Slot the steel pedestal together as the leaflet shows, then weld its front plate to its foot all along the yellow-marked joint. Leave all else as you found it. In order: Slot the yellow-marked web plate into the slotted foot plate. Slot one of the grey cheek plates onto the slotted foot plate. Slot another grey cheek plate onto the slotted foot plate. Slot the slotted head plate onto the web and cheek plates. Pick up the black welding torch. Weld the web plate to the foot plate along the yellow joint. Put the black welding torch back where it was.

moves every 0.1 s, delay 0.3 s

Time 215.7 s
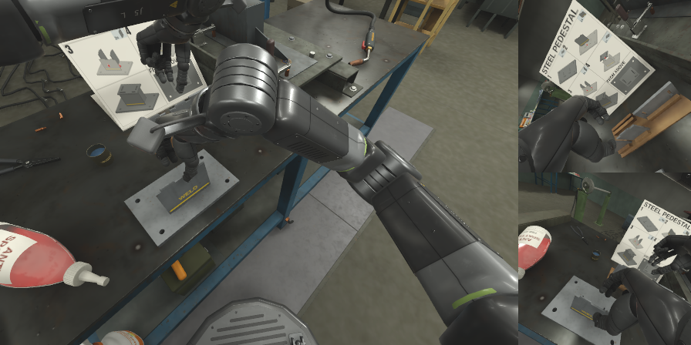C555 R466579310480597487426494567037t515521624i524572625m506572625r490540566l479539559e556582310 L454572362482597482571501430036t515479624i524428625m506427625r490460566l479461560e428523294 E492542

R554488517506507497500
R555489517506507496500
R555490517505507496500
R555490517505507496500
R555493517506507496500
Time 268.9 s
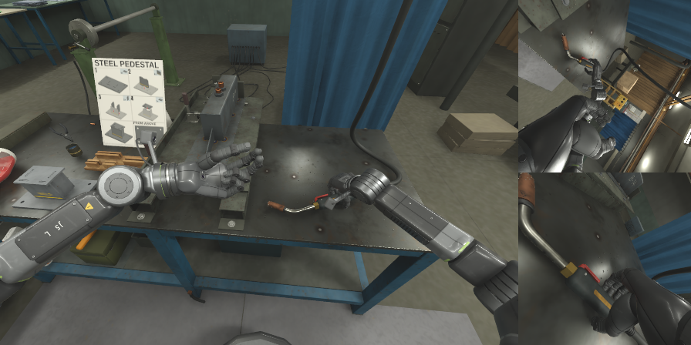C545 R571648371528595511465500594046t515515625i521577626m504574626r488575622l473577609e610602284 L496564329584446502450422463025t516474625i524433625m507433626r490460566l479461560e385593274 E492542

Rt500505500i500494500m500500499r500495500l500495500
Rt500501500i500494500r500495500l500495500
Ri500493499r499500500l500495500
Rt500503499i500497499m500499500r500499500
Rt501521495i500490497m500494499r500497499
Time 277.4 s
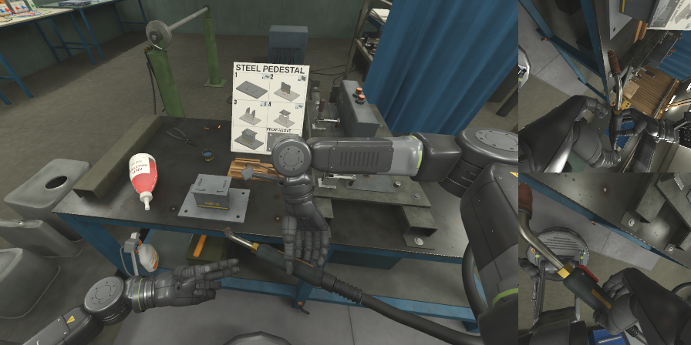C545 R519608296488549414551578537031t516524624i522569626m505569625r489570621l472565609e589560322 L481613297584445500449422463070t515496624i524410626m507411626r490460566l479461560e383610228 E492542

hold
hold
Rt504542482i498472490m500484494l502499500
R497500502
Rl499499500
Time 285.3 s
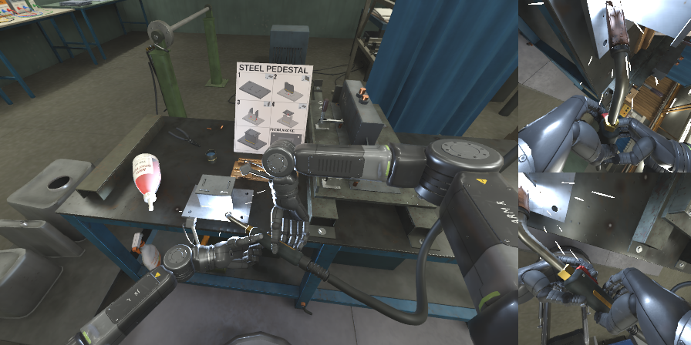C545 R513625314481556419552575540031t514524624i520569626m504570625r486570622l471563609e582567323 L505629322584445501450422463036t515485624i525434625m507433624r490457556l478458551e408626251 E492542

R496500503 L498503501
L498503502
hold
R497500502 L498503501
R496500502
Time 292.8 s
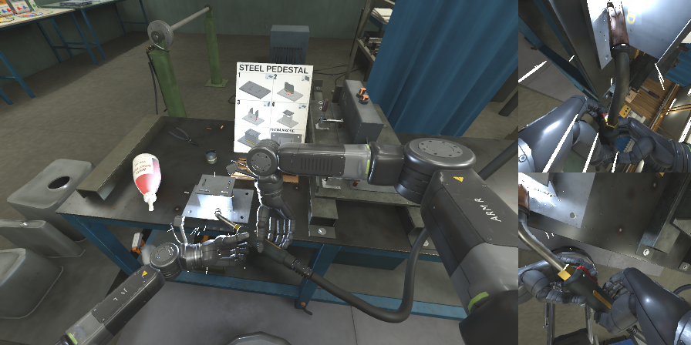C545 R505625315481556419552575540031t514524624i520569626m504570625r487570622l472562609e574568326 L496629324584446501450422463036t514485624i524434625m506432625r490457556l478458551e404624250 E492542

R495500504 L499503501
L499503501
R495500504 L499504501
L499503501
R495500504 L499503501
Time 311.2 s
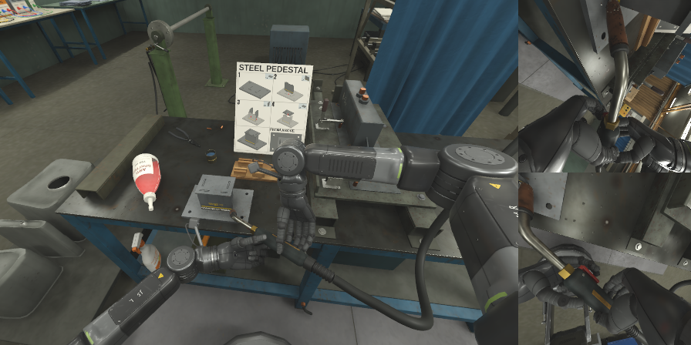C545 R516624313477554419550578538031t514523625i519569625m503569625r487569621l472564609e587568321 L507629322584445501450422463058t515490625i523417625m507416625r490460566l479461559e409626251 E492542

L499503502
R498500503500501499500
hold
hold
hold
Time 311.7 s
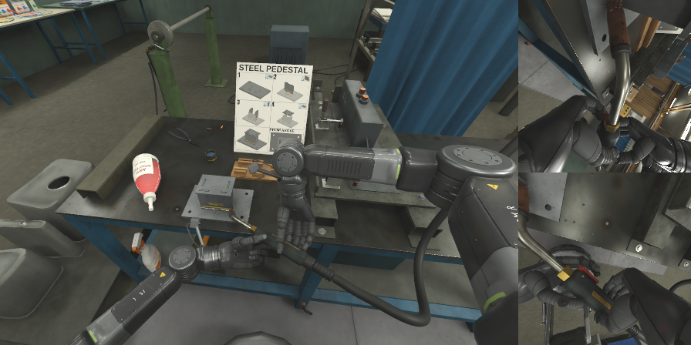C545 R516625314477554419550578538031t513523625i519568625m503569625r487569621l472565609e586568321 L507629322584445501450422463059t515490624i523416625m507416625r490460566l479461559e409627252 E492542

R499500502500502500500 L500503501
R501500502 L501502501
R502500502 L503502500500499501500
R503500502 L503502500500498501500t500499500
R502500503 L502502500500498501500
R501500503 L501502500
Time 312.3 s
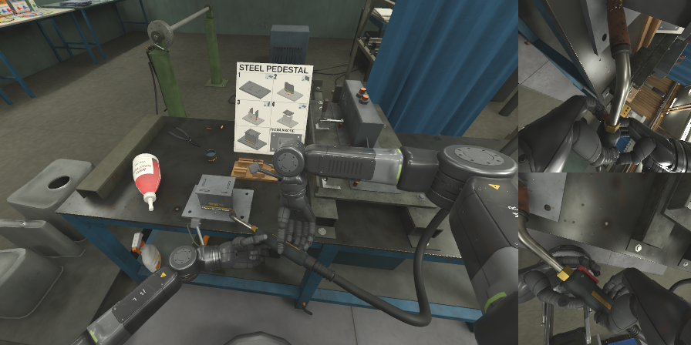C545 R517625314477554419550578538031t513523625i519568625m503569625r487569621l472565609e587568321 L508629322584446501450422463059t515490624i523416625m507416625r490460566l479461559e410627252 E492542

hold
R499500502t503543481i501474490m502486495r500494499l498497500
hold
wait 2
Lt500495500i500505500m500505500
hold
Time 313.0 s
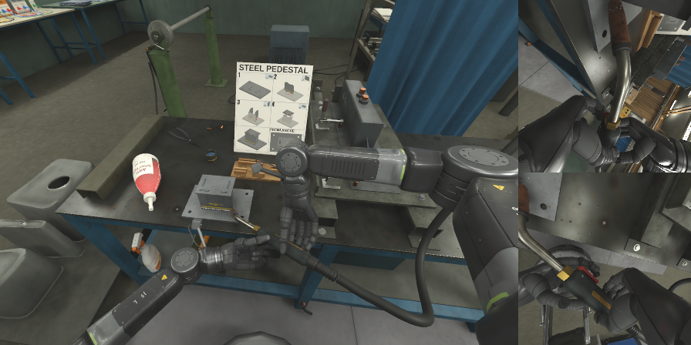C545 R518625314477554419551578538031t514523625i520568625m504569625r487569622l472565609e588568321 L509629322584447503451421462058t515490624i523416625m507416625r490460566l479461559e409627252 E492542

Lt500495500i500505500m500505500
Lt500501500i500505500m500505500
Li500505500m500505500
Li500504500m500505500
Li500504500m500505500
Li501504500m500505500
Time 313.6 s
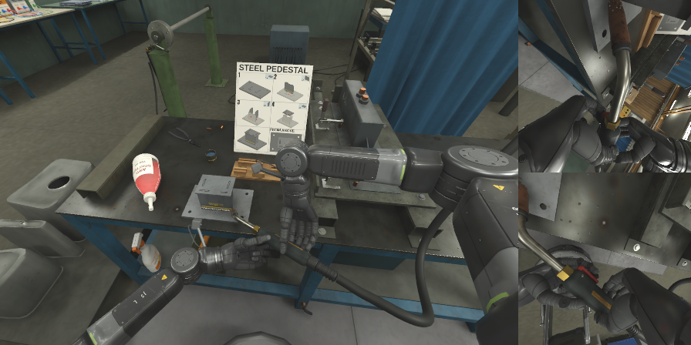C545 R518625314477554419551578538031t514523625i520568625m504569625r487570622l472565609e588568321 L509629322584446503451421462049t515488624i523423625m507423625r490460566l479461559e409627252 E492542

Li500504500m499500500
Lt500489499m500504498
Lt502471495i499511498m499512496r500500498l500500498
Lt504456487i498519494m499520492r500500497
Lt504455484i498521493m499520492l500500497
Rt504542481l499497499 Lt505454483i497523492m500522491r500500497
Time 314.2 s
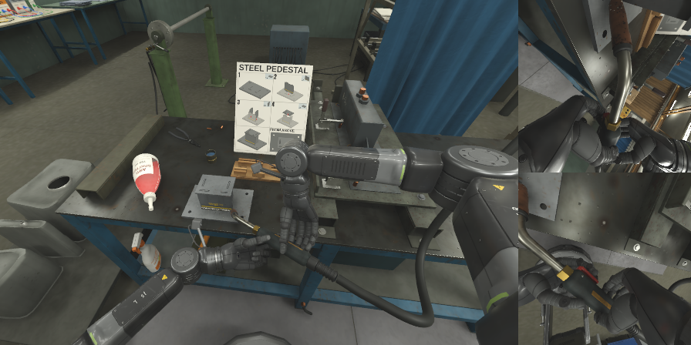C545 R518625314477554419551578538031t514523625i520568625m504569625r487570622l472565609e588568321 L509629322584446503451421462044t515487624i524428625m506428625r490460566l479461559e409627252 E492542

Lr500500497l501499498
Ll501499498
Rt504542482l499495499 Lr500500497l501499498
hold
Lt504454482r500499497l500500498
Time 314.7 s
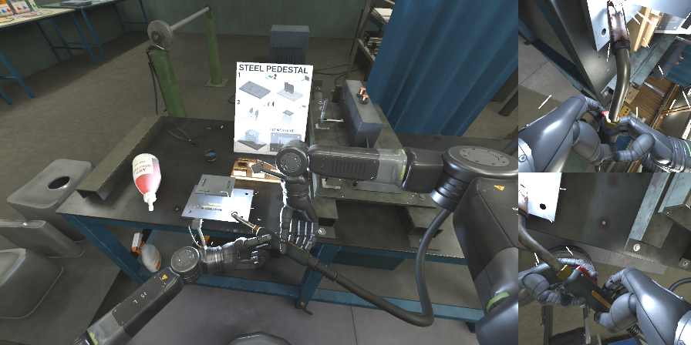C545 R518625314477554419550578538031t514523625i520568626m504569625r487570622l472566609e588568321 L509629322584446502451422462037t515483624i524431625m507431624r490460561l479460556e409627252 E492542

hold
R497500502 L498504502l500500498
L497504502
R496500503 Lr499499499l500499499
L497504503
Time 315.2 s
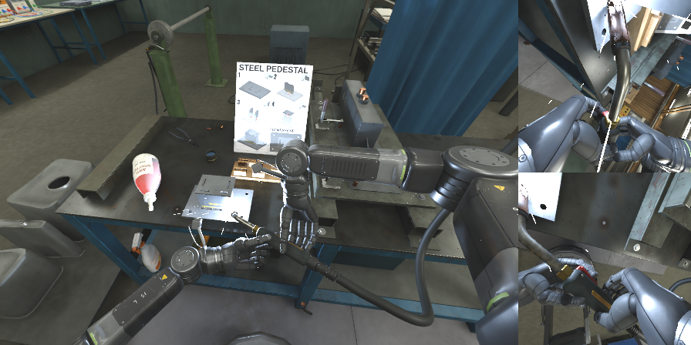C545 R518625314476554419550578538031t514523625i520568626m504569625r487570622l472566609e588568321 L509629322584446502451422462037t515483624i524431625m507431624r491459558l479459553e410627252 E492542

R496500503 L497504503
Lr500499499
R496500503 L497504503
R496500503 L496504503
R496500503e506492498
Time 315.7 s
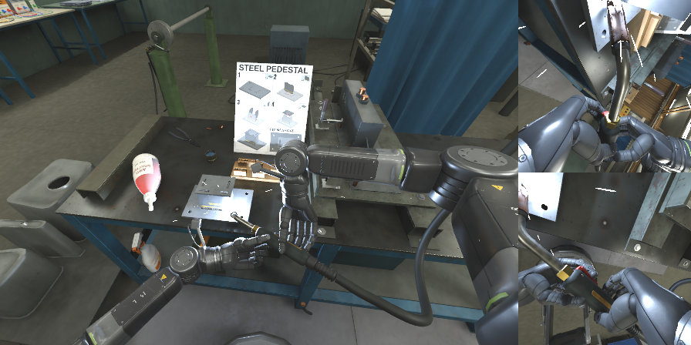C545 R517625314477554419550578538031t514523625i520568625m504569625r487570622l471566609e588568321 L509629322584446502451422462037t515483624i524431625m507431624r490458557l478458551e409627252 E492542

R496500503m500486495l500495499
L497504503
R496500503
L497504502
hold
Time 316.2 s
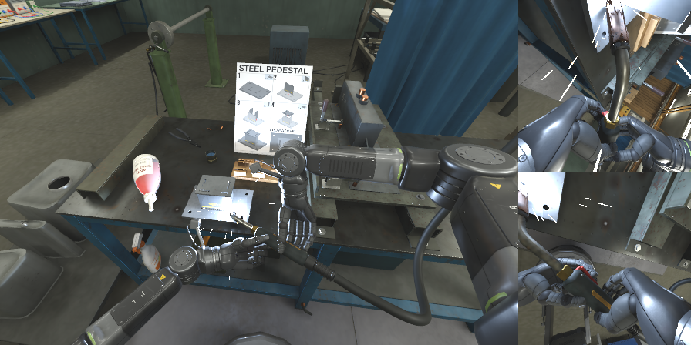C545 R517625315477554419550578538031t514523625i520568626m503569625r487570622l471566609e587568321 L508629322584446502451422462037t515483624i524431625m507431624r490458556l478458551e409627252 E492542

hold
R498500502
hold
Lt503464490i498517495m498516495
L498504502t501487498i499506499m499506499
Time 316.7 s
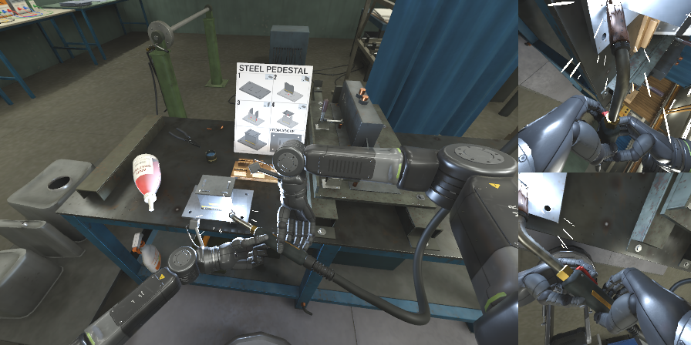C545 R516625315477554419550578538031t514523625i520568626m503569625r487570622l471566609e587568321 L508629322584446502451422462037t515483624i524431625m507431624r490458556l478458551e409626251 E492542

R497500502 Lt500501500i500499500m501500500
L498504502t500501500i500499500m501499500
R497500503 L497504502t500501500i500498500m501498500
R497500503 Lt500500499i500498499m500499499
R497500503t505543481l501495499 L498502501t500502499i500495499m500496499r500501501l500501501
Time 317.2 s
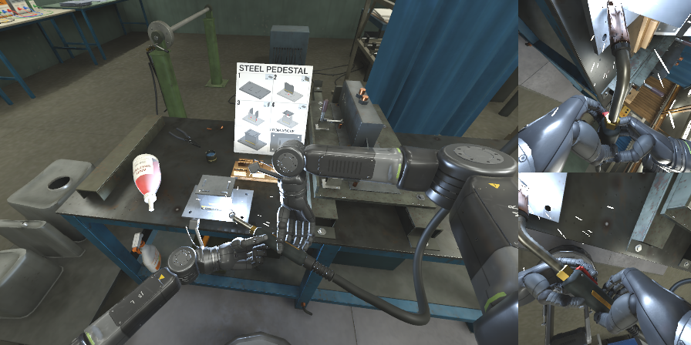C545 R516625314477554419550578538031t514523625i520568625m503569625r487570622l471565609e586568321 L507629322584446502451422462042t515487624i524429625m507430625r490458556l478458551e409626251 E492542

R498498500 L498500499t500504500i500488500m499489500r500503503l500502504
R498495497500502499500 L498498497t500509500i500484501m499482500r500502506l500501503
R498489490 L497500497t500507500m499487500l501502503
R499483484499503498500 L494504499t500504500i500495500l501501504
R500478479499503498500 L487508500r500500502l501501504
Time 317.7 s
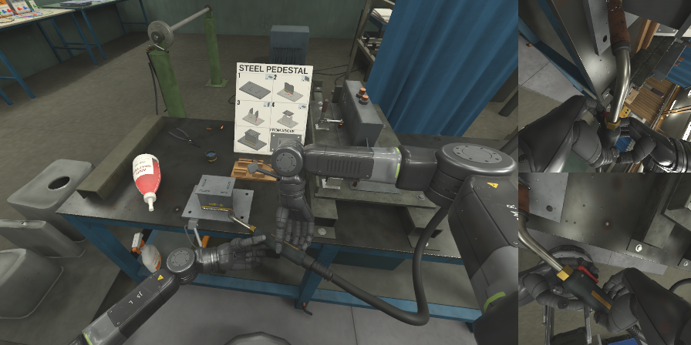C545 R516625314477554419550578538031t515523625i520568626m503569625r487569622l472565609e586568322 L507629322584447503451421462056t515491624i524419625m507420625r490460558l478460554e408626251 E492542

R501475476499503498500 L481510500t500499501r500500502l500499503
R501473473t501542482r501494499l501497500 L474508496t501496501r500500502l500500502
R502472474t498540482i500471489l501499500 L469503492t501493501r500500502
R501478480 L465495487500501499500t501493500r500500502
R501487487 L463489485t500498500
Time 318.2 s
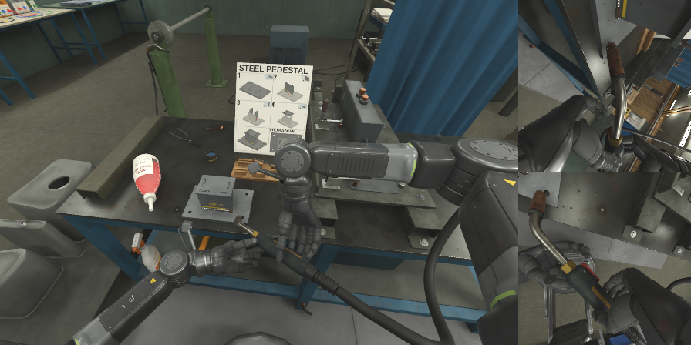C545 R516616304475555420554576536030t519525624i520571626m503569625r487568621l472561608e589564321 L502630320584447503451421462076t514502624i524411625m506410625r490460564l479461559e406626248 E492542

R500494495 L462486483t500501500
Ri500473490m501485494r501491498 L462487483500501500500
L462486483
L461486483500501499500
Rt505542482i498475491r500490497 L461486482e470471467
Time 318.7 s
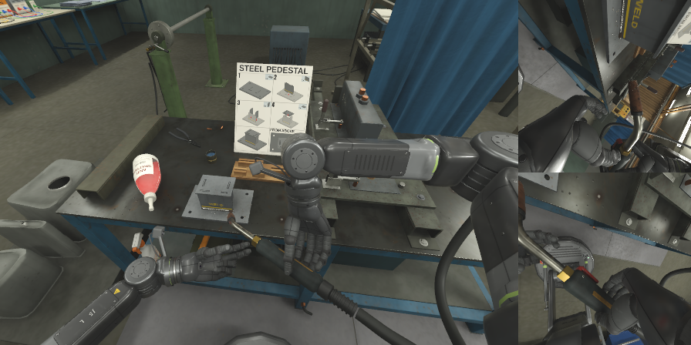C545 R518608296475555420553576536031t513524624i521569625m503570625r487571622l472562608e592561320 L485626313584446502451421462069t515495625i524411625m506410625r490460566l479461560e395620239 E492542

L462486483
L463487484
R498500502 L466488486500501499500
L474492489
L483495494
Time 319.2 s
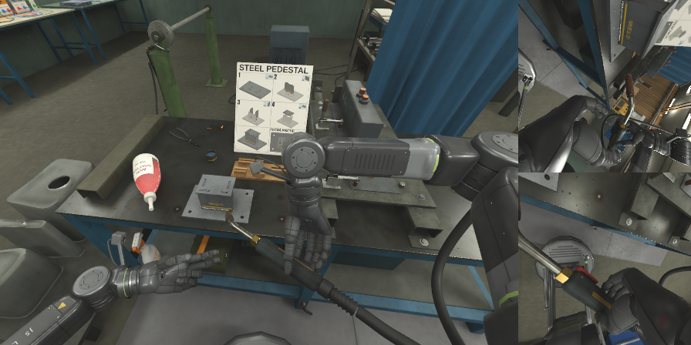C545 R518607296476555420553577536031t513524624i523568625m503570625r487571622l473561608e593560320 L467618304584446502451421463070t515496625i524411625m506410625r490460566l479461560e382609229 E492542

L492499498
Rt506542482i497475491r500491498l500501500
hold
hold
hold
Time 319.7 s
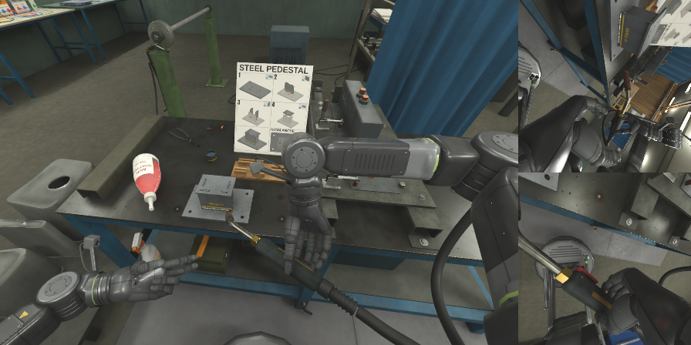C545 R518608296476555420553577536031t513523624i523568625m503570625r487571622l473561608e593561320 L458614299584446501450422463070t515496625i524411625m506410625r490460566l479461560e377601223 E492542

hold
Rt507542482i499474490m501484494l501500500
hold
B500498500
B498493500
L499502502 B497486500
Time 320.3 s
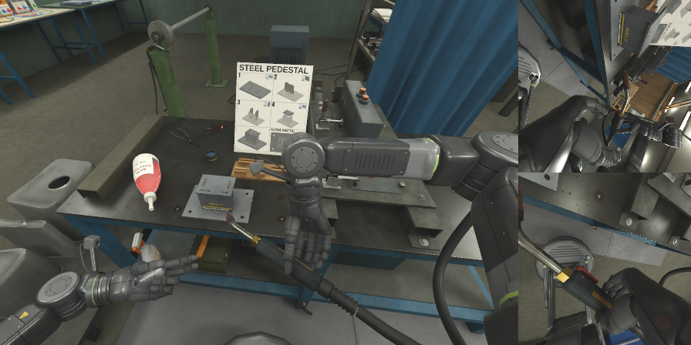C545 R518608296476555420553577536031t513524624i521569626m503570625r487571622l472561608e593561320 L458614299584446501450422463070t515496625i524411625m506410625r490460566l479461560e377601223 E492542

B495478500
B493470500
B491462500
B489456500
B488450500
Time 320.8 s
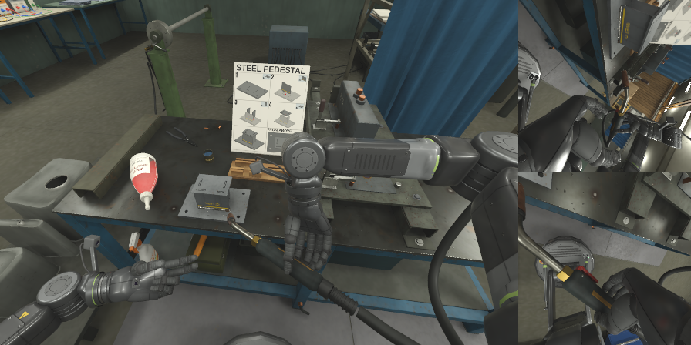C545 R518608296476555420554576536031t514524624i521569626m503570625r487571622l472561608e594561320 L458614299584445501450422463070t515496625i524411625m506410625r490460566l479461560e378601223 E492542

B486444500
Rt507542482l500501501 B485439500
B484434501
B484432501
Rt507542482r501491497l499502500 B483429500
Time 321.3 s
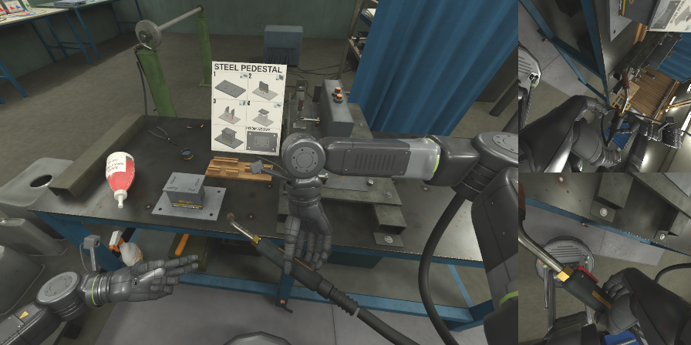C545 R518608296475555420554576536031t514524624i521569626m503570625r487571622l473561608e593561320 L458614299584446501450422463070t515496625i524411625m506410625r490460566l479461560e377601223 E492542

R498500502499500499500 B483427500
B482425500
B482425500
Rr500493498l501499500 B482427500
B483428500
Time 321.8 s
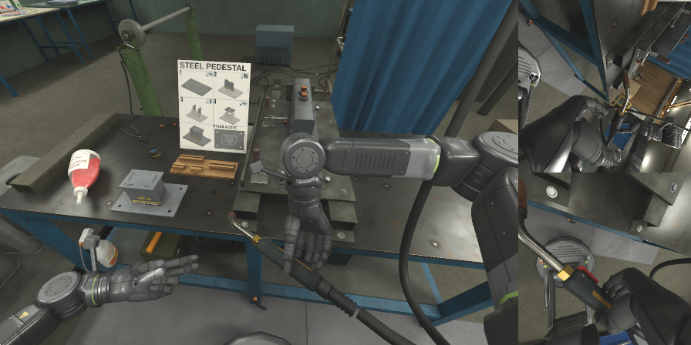C545 R518608296475555420553577536031t515524624i521569626m503570625r488570622l472562608e593561320 L458614299584446501450422463070t515496625i524411625m506410625r490460566l479461560e377601223 E492542

B484431500
B485434500
B485438501
B486444500
B488449500
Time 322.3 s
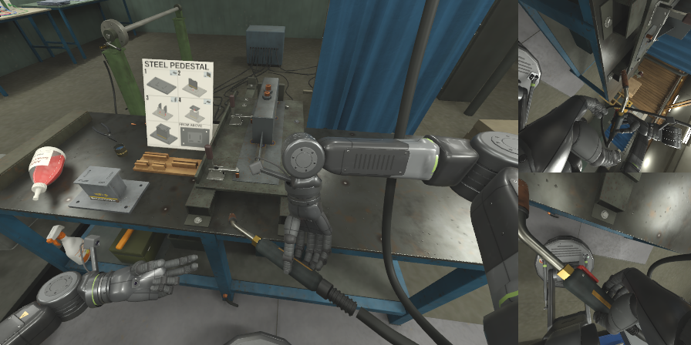C545 R518608296476554420554576536031t515524624i521569626m503570625r487570621l472562608e593561320 L458614300584446501450422463070t515496625i524411625m506410625r490460566l479461560e377601223 E492542

B490456500
B491462500
R498500503500501499500 B492469500
B494476500
B497484500
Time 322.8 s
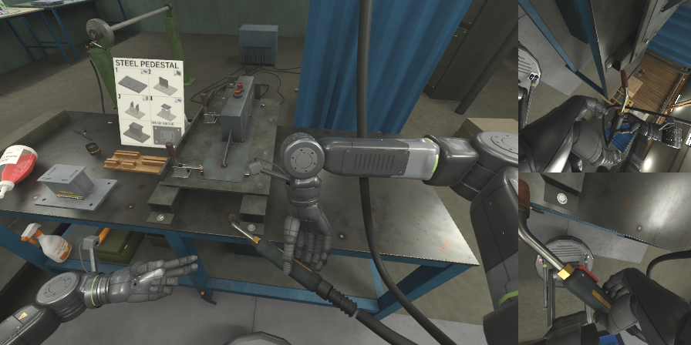C545 R518608296476554420553577536031t516524624i521569626m503569625r487570621l472562608e592560320 L458613299584446501450422463070t515496625i524411625m506410625r490460566l479461560e377601222 E492542

B499492500
Rt504542482l502501500
hold
hold
Rl502499500
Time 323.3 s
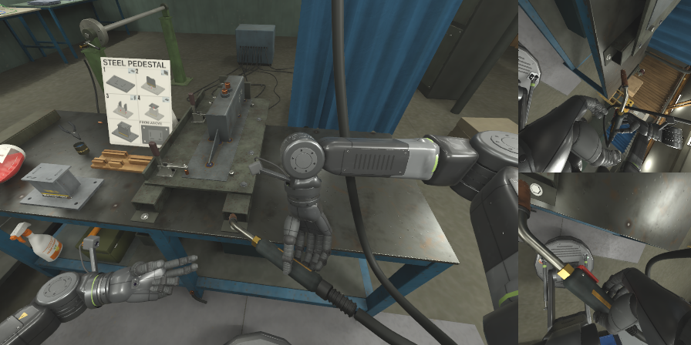C545 R517608296476555420554576536031t516524624i521569626m503569625r487570621l472561608e592560320 L458613299584446501450422463070t515496625i524411625m506410625r490460566l479461560e376601222 E492542

hold
hold
hold
R500500502 L500501502
hold
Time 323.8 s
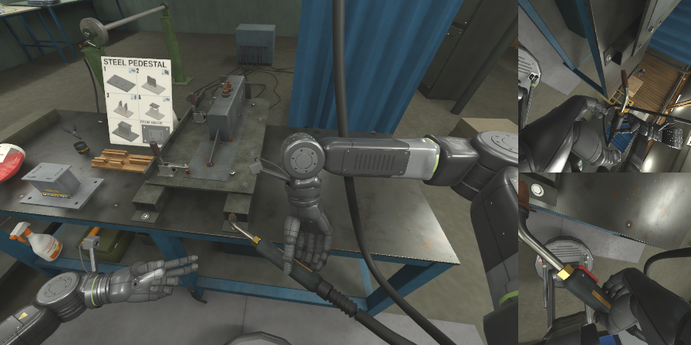C545 R518608296476555420554576536031t515524624i521569626m503570625r487570621l473562608e593560319 L458614299584446501450422463070t515496625i524411625m506410625r490460566l479461560e377601222 E492542

R501500502
R503500503500500500500
R508499504502499500500
R517497505504496499500
R529496508507493499500
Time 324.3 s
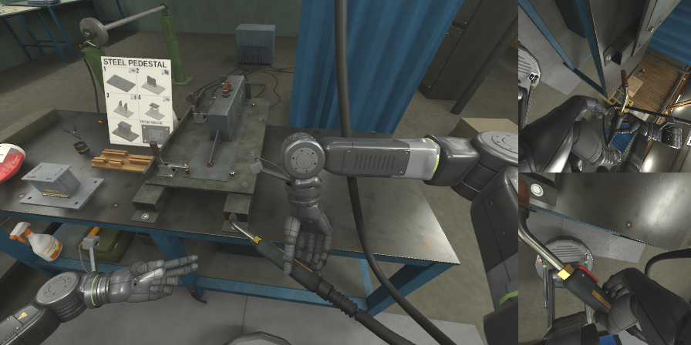C545 R518608296476555420554576536031t515524624i521569626m503569625r487570621l473562608e593560319 L458613299584446501450422463070t515496625i524411625m506410625r490460566l479461560e377601222 E492542

R541495511510489499500
R549494515513487499500
R551495517514485499500 L501502502
R551496521514485499500
R548499523514485499500
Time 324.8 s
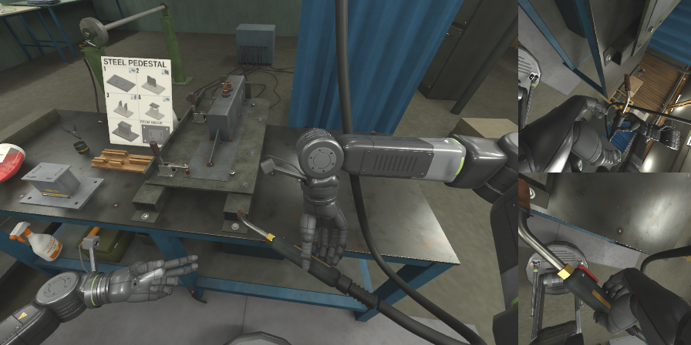C545 R529607298484562423550572548031t515524624i521569626m503569625r487570621l473561608e601558315 L458613299584446501450422463070t515496625i524411625m506410625r490460566l479461560e377601222 E492542

R545501527514485499500
R540505530514485499500
R536508533514485499500
R531512536514485499500
R528515540515485499500l499500500
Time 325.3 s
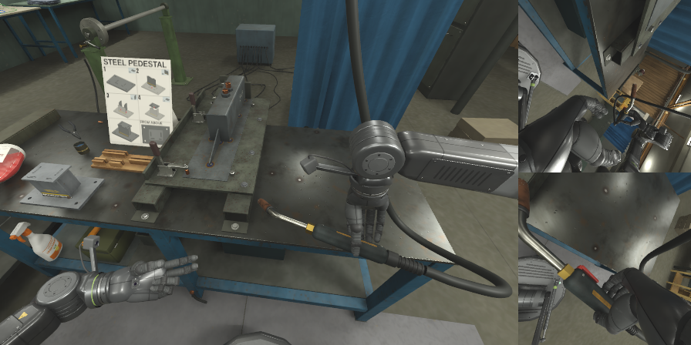C545 R553606308502579438535557574031t515523624i521569626m503569625r487570621l473561608e618555299 L458613299584446501450422463070t515496625i524411625m506410625r490460566l479461560e377601222 E492542

R523518543515486499500
R519521545515486499500
R514524548515485499500l500502500e510502481
R511526551515485499500e509500485
R507528553515485500500
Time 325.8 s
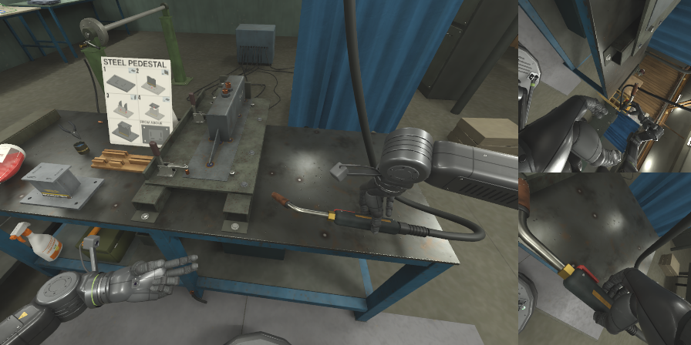C545 R569613326516591461514537592031t515523624i521569626m503569625r487570621l473561608e626557287 L458613299584446501450422463070t515496625i524411625m506410625r490460566l479461560e377601222 E492542

R504529554515485500500
R501529550514486500500
R499528544513488500500
R498527535510491500500
R498526524507495500500
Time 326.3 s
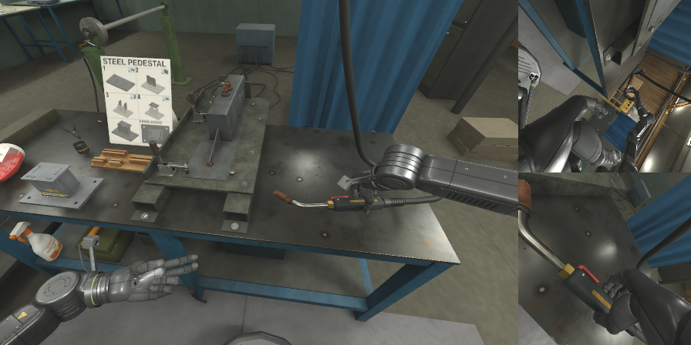C545 R575626349524596488489515598031t515523624i521569626m503569625r487570621l473563608e626560287 L458613299584446501450422463070t515496625i524411625m506410625r490460566l479461560e377601222 E492542

R498524514504498500500
R498523507
R499521504
R499519502
R499515502
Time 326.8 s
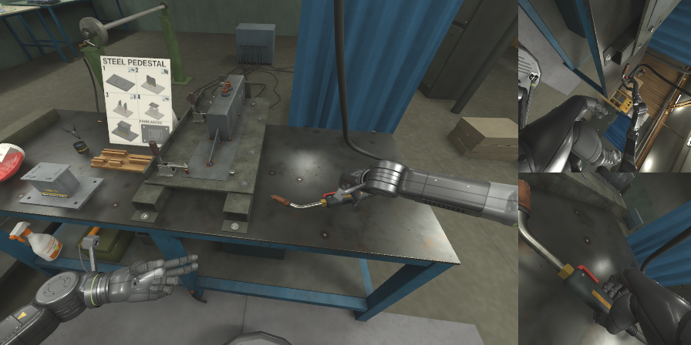C545 R575639364525597505476502597031t515523624i521569626m503569625r487570621l473563608e622565292 L458613299584446501450422463070t515496625i524411625m506410625r490460566l479461560e377601222 E492542

R499510502
R500505502
R500502502
hold
hold
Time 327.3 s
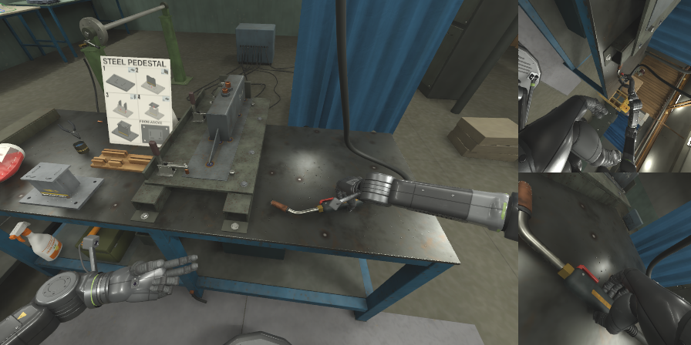C545 R574647365525597506475501597031t516523625i521569626m503569625r487569621l473562608e620569294 L458613299584446501450422463070t515496625i524411625m506410625r490460566l479461560e377601222 E492542

R500500502500500500500
R500502502500499501500t502533489i499480494m501489496r501495499l500500501
Rt500512498i499493499m501496499r500498500l500500501
Rt500499500i500501500m500501500r500501500l500501500
Rt500499500r500502500l500502499
Rt500499500i500502500m499502500r500502500l500503499
Rt500499500i500502500m500502500r500503500l500503500
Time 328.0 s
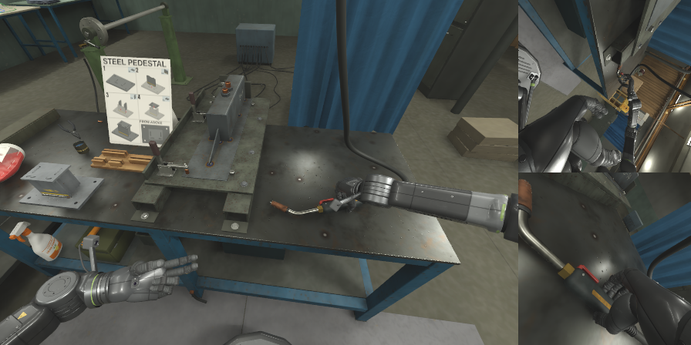C545 R574648365524597507474500597032t516522625i521569626m504569625r488569622l473562609e620569293 L458613299584446501450422463070t515496625i524411625m506410625r490460566l479461560e377601222 E492542

Rt500495499i500506500m500506500r500505500l500508501
Rt500490499i500510500m500511500r500511500l499516501
Rt500488499i500514499m500515500r500515500l499520501
Rt500490500i500512500m500513500r500513500l500517500
Ri500507500m501506500r500506500
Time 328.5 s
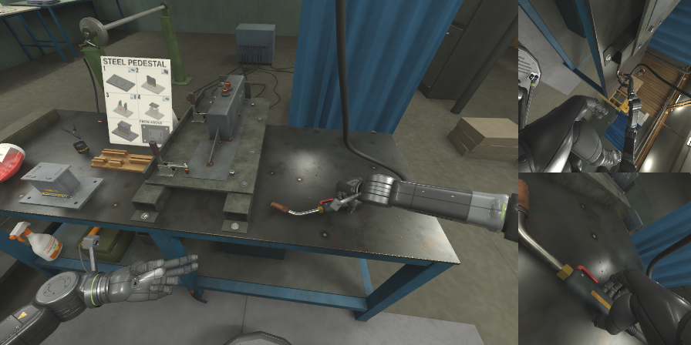C545 R574648365524597506475500597039t516519625i521573626m503573625r488574622l473567608e621569293 L458613299584446501450422463070t515496625i524411625m506410625r490460566l479461560e377601222 E492542

Rt500498500
Rl500501500
Rm500499500
hold
R500501502
R500500502
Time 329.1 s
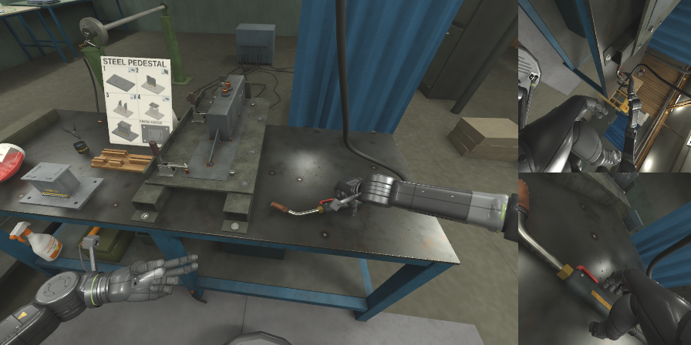C545 R574648365524597506475500597067t515506624i521587626m504588625r488588622l472590609e621569293 L458613299584446501450422463070t515496625i524411625m506410625r490460566l479461560e377601222 E492542

R500494502
R500487501e511486487
R500475501
R499467499
R496462493
R491463487
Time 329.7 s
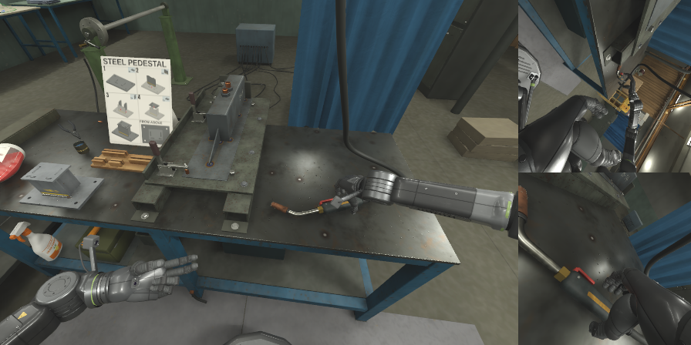C545 R574644365524597506475500597067t515506624i521587626m504587625r488588622l472590609e621568293 L458613299584446501450422463070t515496625i524411625m506410625r490460566l479461560e377601222 E492542

R488464482
R486466480
R489474483
R493484489
R497494496
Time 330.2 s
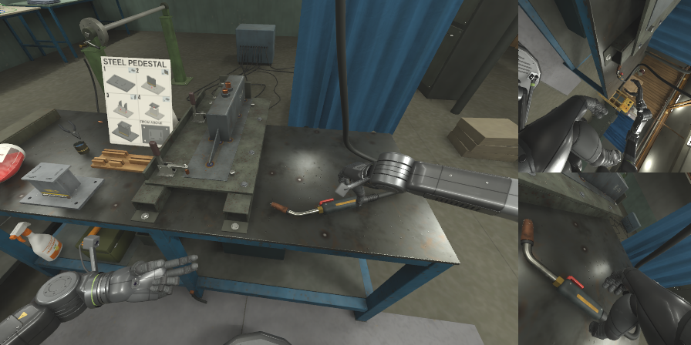C545 R571626359524597507475500597067t515506624i521587626m504587625r488588622l472590609e624562289 L458613299584446501450422463070t515496625i524411625m506410625r490460566l479461560e377601222 E492542

R498499500
hold
hold
hold
hold
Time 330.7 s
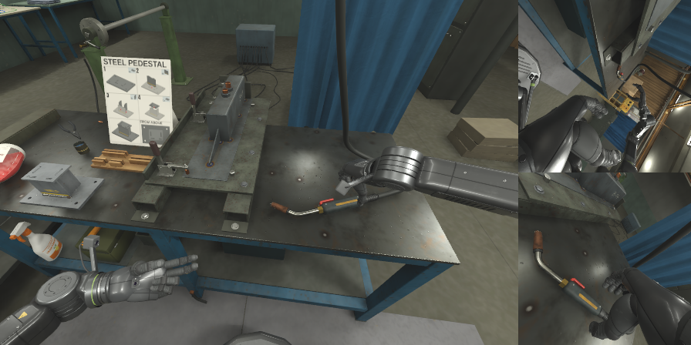C545 R568619354524597506475500597067t515506624i521587626m504587625r488588622l472590609e626560287 L458613299584446501450422463070t515496625i524411625m506410625r490460566l479461560e377601222 E492542

R501502502
hold
hold
hold
hold
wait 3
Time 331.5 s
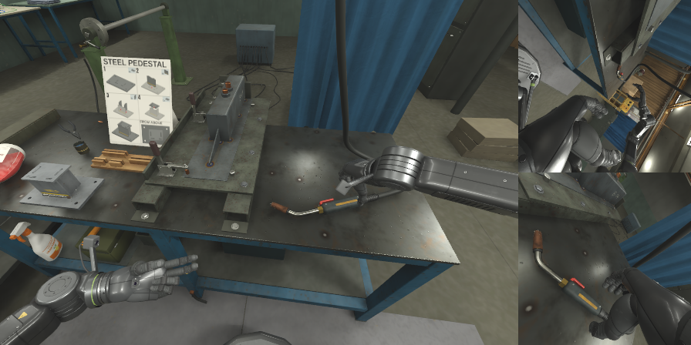C545 R568619355524597506475500597067t515506624i521587626m504587625r488588622l472590609e626560287 L458613299584446501450422463070t515496625i524411625m506410625r490460566l479461560e377601222 E492542

hold
hold
hold
hold
hold
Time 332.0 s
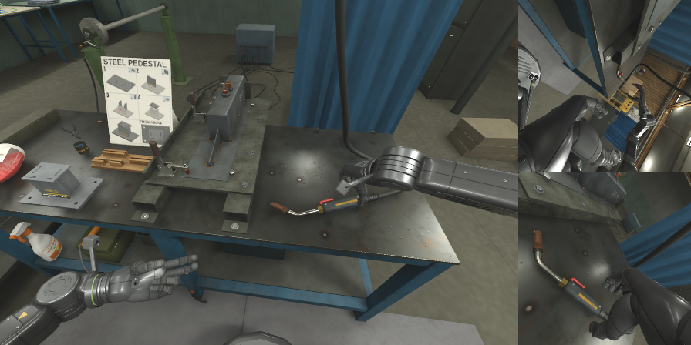C545 R568619355524597506475500597067t515506624i521587626m504587625r488588622l472590609e626560287 L458613299584446501450422463070t515496625i524411625m506410625r490460566l479461560e377601222 E492542

done
